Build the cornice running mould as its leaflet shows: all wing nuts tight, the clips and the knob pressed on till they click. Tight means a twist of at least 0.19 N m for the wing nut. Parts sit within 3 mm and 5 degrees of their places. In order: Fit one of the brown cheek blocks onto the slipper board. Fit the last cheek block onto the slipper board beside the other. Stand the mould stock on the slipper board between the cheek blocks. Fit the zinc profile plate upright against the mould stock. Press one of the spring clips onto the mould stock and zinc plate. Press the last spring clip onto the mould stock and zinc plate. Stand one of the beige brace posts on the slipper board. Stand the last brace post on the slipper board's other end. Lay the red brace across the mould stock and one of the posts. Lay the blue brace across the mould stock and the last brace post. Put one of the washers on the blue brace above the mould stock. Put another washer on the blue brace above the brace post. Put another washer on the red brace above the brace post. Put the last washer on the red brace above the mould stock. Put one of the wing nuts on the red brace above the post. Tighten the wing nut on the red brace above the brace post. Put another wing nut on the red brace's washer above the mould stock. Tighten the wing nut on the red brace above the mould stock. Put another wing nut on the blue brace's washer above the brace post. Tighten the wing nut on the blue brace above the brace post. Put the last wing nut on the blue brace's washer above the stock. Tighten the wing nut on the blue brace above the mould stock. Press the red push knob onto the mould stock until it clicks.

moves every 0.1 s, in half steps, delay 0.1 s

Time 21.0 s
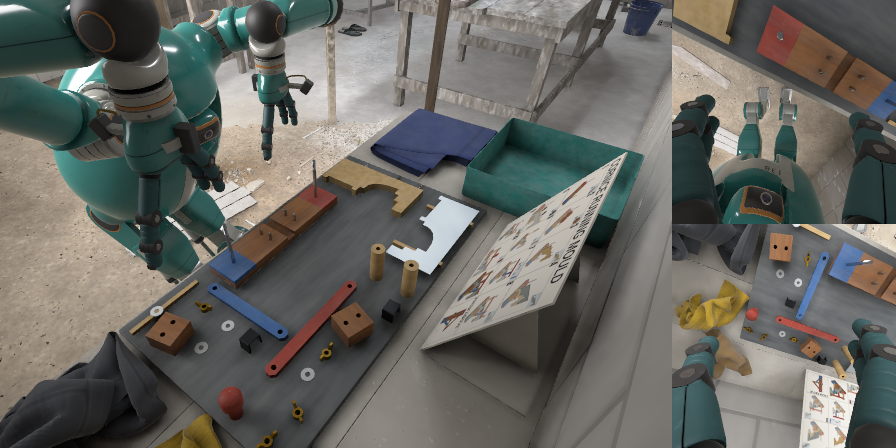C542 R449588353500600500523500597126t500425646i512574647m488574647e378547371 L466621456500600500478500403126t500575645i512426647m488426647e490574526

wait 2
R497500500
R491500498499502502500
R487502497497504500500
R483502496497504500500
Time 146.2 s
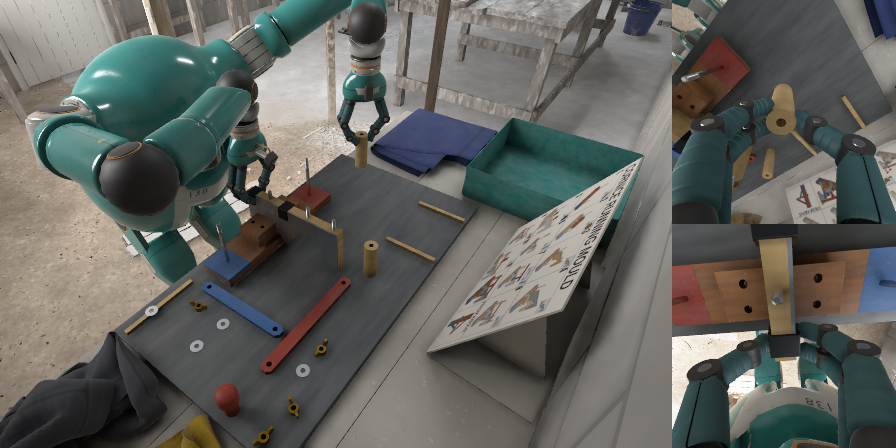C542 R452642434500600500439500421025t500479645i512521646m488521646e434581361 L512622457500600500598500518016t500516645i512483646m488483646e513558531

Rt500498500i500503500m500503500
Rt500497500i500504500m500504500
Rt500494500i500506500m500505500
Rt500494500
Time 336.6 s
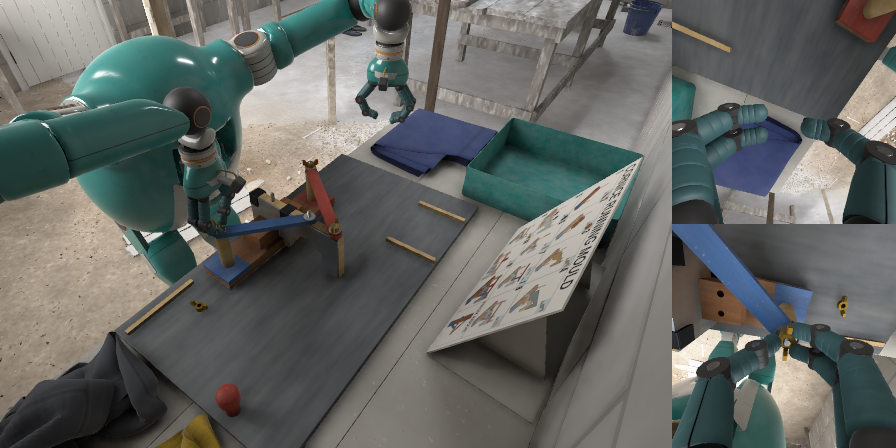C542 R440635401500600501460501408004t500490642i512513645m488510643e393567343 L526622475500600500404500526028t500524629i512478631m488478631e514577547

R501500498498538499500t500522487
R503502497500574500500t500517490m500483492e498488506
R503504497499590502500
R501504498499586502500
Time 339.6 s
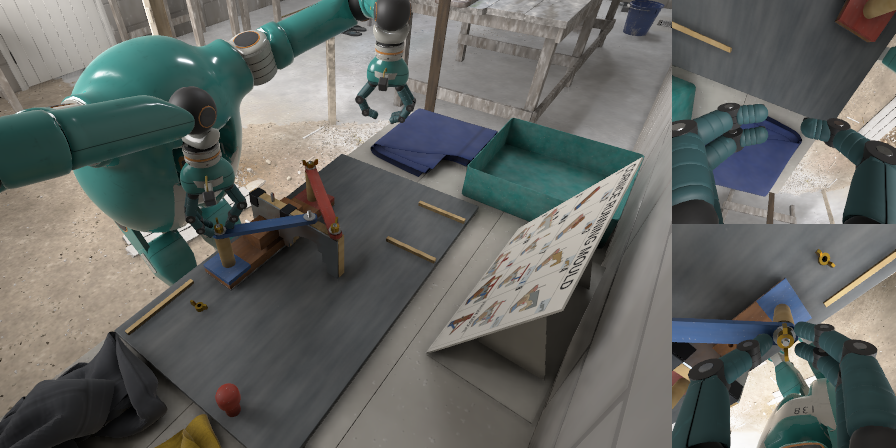C542 R440635400497600499405497467018t500481645i512516647m488517647e395563344 L526622475500600500404500526028t500524629i512478631m488478631e514577547

Rt500505500i500494500m500495500
Rt500505500m500495500
Rt500501500i500499500m500499500
Rt500504498i500496498m500497499
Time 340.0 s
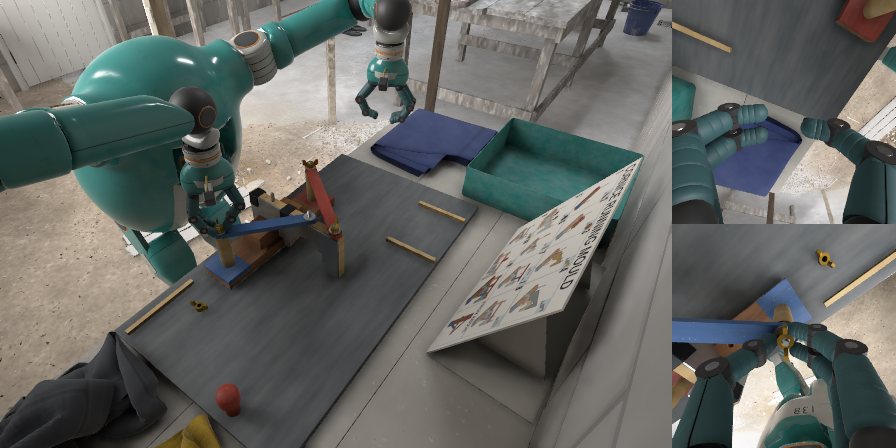C542 R440635400497600499405497467009t500485645i512511647m488512647e395563344 L526622475500600500404500526028t500524629i512478631m488478631e514577547

Rt500509496i500492496m500494497
Rt500512494i500490495m500491496
hold
Rt500512495i500489496
hold
Rt500508497i500492497m500495498
hold
R500500500501506498500t500510496i500491496m500494497
R501500498501538498500t500516493i500486494m500489496
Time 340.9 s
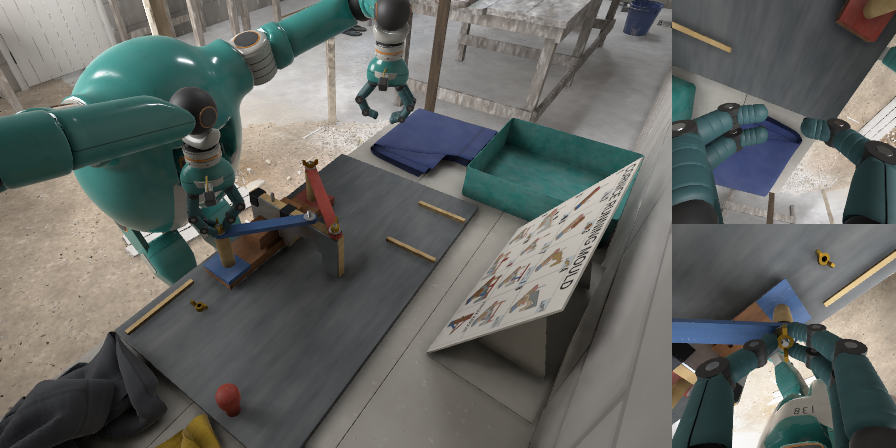C542 R440635400497600499405497468007t500486645i512511647m488511646e395564344 L526622475500600500404500526028t500524629i512478631m488478631e514577547

R501500498500574500500t500517493m500488495e493490502
R500500497500594500500i500486494m500487495
R498500499498598499500t500517492m500485493
R498500499500598500500t500518491i500487494m500482492e488484505
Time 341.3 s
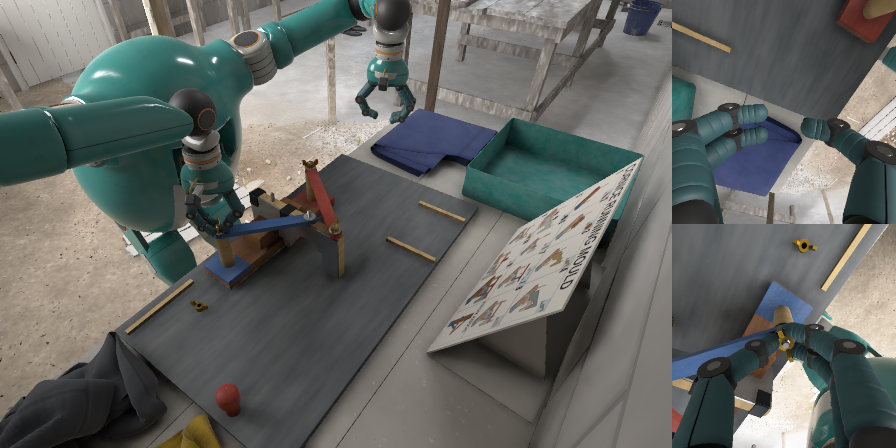C542 R440635399497600501403497523005t500488645i512508646m488513647e393562345 L526622475500600500404500526028t500524629i512478631m488478631e514577547

R498500499500594500500t500519490m500480491
R499498502500586500500i500491495
R499500502498574499500t500517491i500493497m500480491
R500500500498544499500i500495497
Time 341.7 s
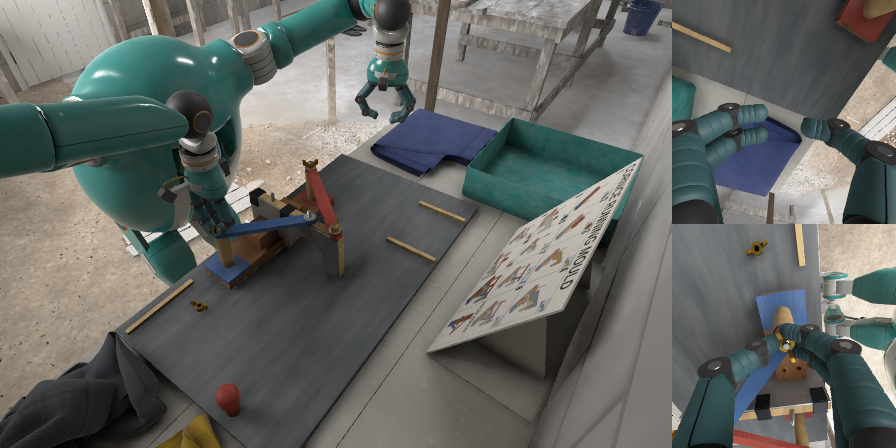C542 R439635399498600502438497578004t500488645i512504644m488514647e390559345 L526622475500600500404500526028t500524629i512478631m488478631e514577547

R500500500500516500500t500517492i500496499m500482493
Ri500498499m500478490
hold
R502500501500506500500
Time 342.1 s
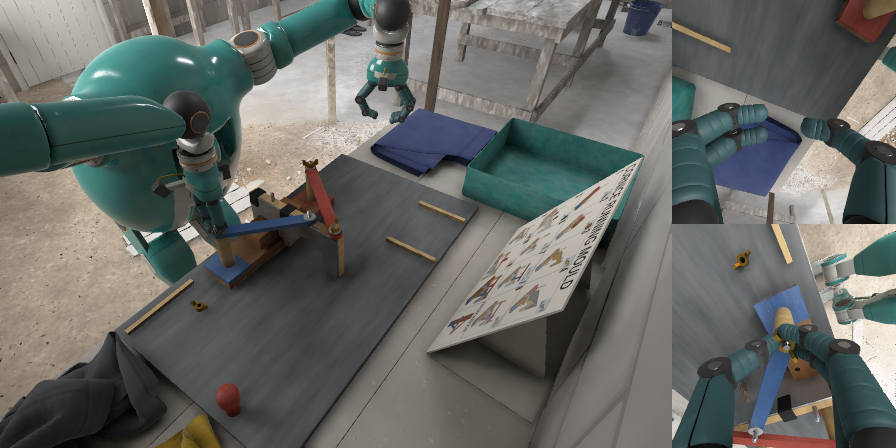C542 R439635399498600503448497585003t500488644i512503644m488515647e390559345 L526622475500600500404500526028t500524629i512478631m488478631e514577547

R502500501500532500500t500516492i500499500
R502500501498558499500i500500501
R502500501498564499500t500515493i500494497m500479491e493486505
R502500501500556500500
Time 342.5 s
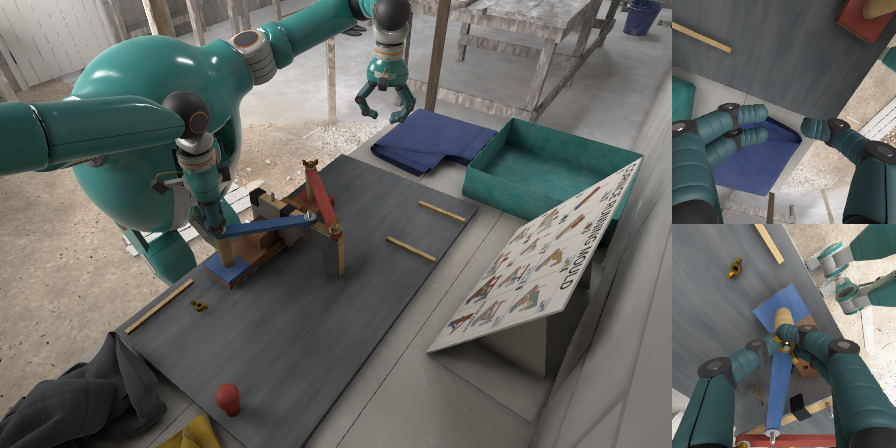C542 R439635399499600503474497597004t500488644i512503644m488515647e389558346 L526622475500600500404500526028t500524629i512478631m488478631e514577547

R503500500500534500500m500480491
R501500498t500515493i500497498m500481492
hold
Ri500498499m500479491
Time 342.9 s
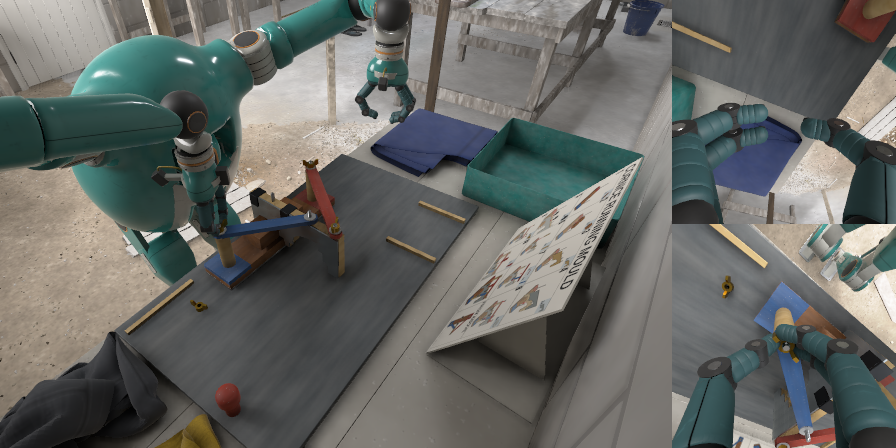C542 R439635399499600503494497600003t500488645i512501643m488515647e389557346 L526622475500600500404500526028t500524629i512478631m488478631e514577547

R503500500498506499500
R503500500498522499500
R501500498500536500500
R501500498500540500500m500480492
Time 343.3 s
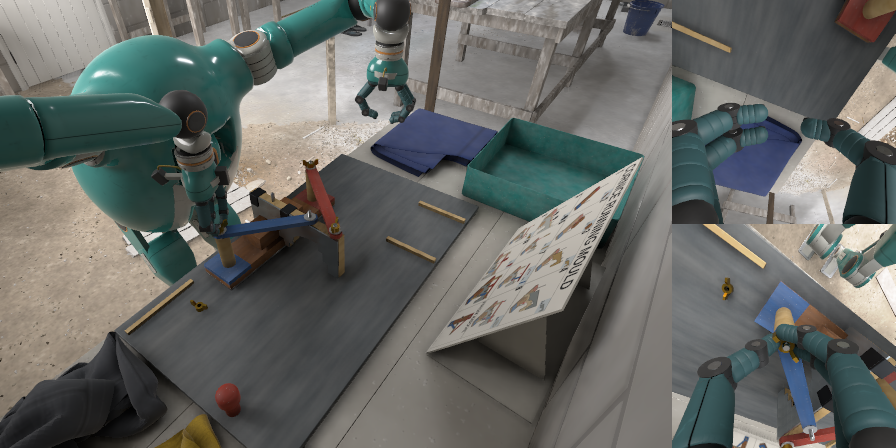C542 R439635400500600503504497600003t500488645i512501643m488516647e388557346 L526622475500600500404500526028t500524629i512478631m488478631e514577547

R501500498500534500500
R501500498500520500500
hold
hold
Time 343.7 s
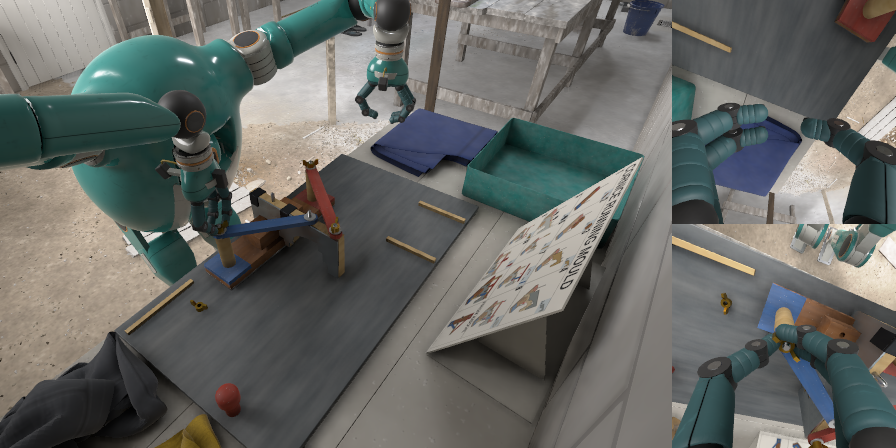C542 R438635400501600503523497597003t500488645i512501643m488516648e388557346 L526622475500600500404500526028t500524629i512478631m488478631e514577547

R505500497498458499500i500498499m500478490e504500501
R508500496500420500500t500511495i500499499m500482493
R507500498500440500500t500503499i500499500m500495499
R506500500500476500500t500499500i500498499m500503501
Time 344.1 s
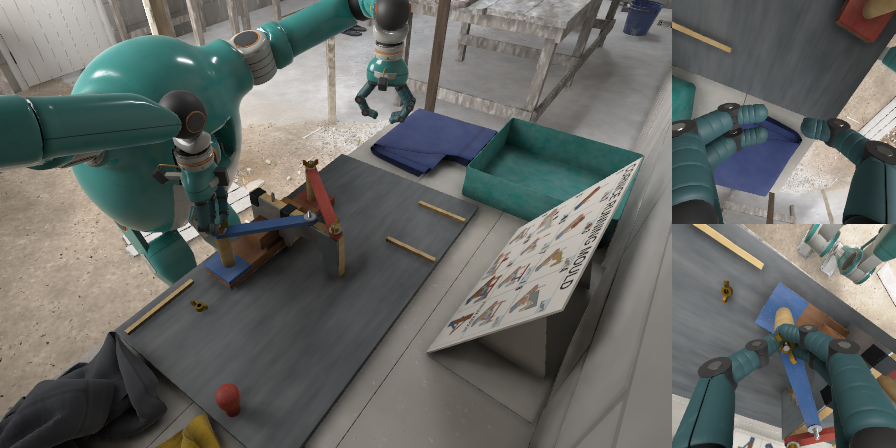C542 R439635399499600504489496599004t500488645i512505644m488514647e389558346 L525622475500600500404500526028t500524629i512478631m488478631e514577547

Rt500498500i500498499m500505501
Rt500497499i500499498m500506500
Rt500496500i500501499m500506500
Rt500490500i500514500m500506499
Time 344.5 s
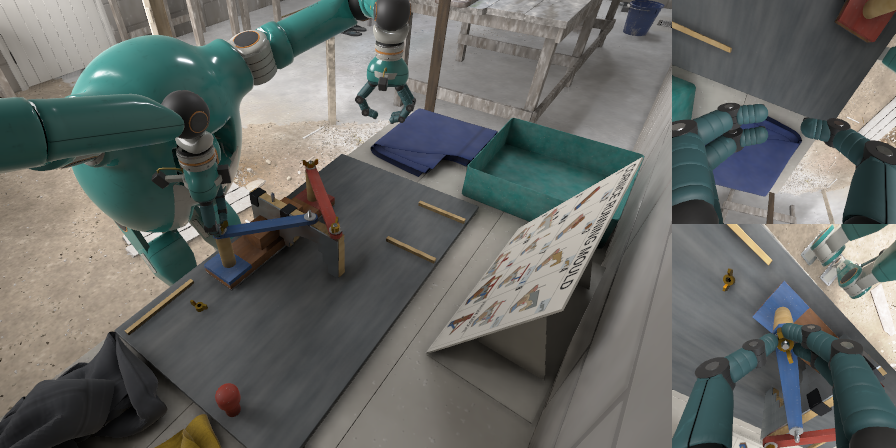C542 R439635399499600503484497599010t500485645i512506644m488518648e389558346 L526622475500600500404500526028t500524629i512478631m488478631e514577547

R501500498t500492501i500518502
Rt500495500i500520502m500502499
Ri500509502
Ri500501501
